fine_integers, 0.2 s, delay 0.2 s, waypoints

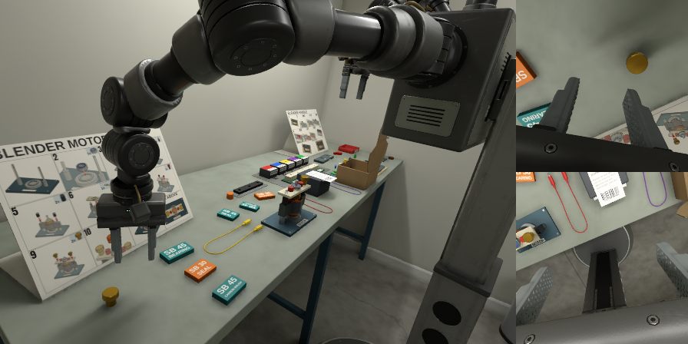R 375 -94 416, 0 0 -100, 0 -100 0, 110. L 322 703 94, 0 -1 -100, 45 89 -1, 48. Base. Camera -152 878 447, 66 -68 -32, -68 -72 11
37505,-9354,41601,-31413,10,-7,11000,32210,70265,9411,-7232,-30551,105,4769,0,0,0

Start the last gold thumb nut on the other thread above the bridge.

37526,-9396,41624,-31412,13,9,11000,31925,75492,7211,-4997,-31037,-80,4768,2,0,-6
